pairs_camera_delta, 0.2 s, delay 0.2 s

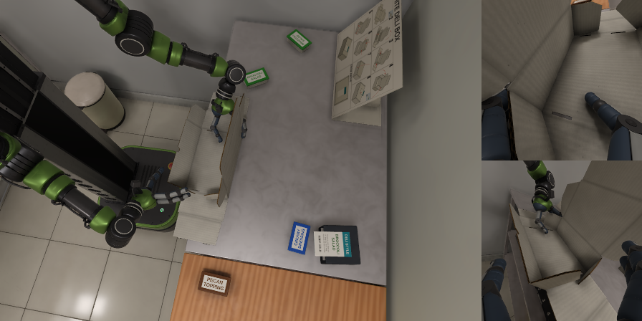R -222 64 1018, 76 -52 39, 61 37 -70, 126, tips 0 -91 135, 12 90 136, -12 91 136. L -38 -91 1152, 24 95 22, -94 16 30, 76, tips 0 44 145, 12 -50 146, -12 -47 147. Base. Camera 1084, -2 -34 -94

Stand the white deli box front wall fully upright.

R: position x=+3 y=+12 z=+29 rotation rx=-2.6 ry=-0.1 rz=-6.5 thumb thumb_x=+0 thumb_y=+8 thumb_z=+6 index index_x=+0 index_y=-10 index_z=+7 middle middle_x=+0 middle_y=-10 middle_z=+7 | L: position x=-2 y=+4 z=+13 rotation rx=+1.5 ry=+2.0 rz=-1.0 grip=+2 thumb thumb_x=+0 thumb_y=+5 thumb_z=+1 index index_x=+0 index_y=+5 index_z=+1 middle middle_x=+0 middle_y=+2 middle_z=+0 | base forward=+0 left=+0 turn_left=+0.0
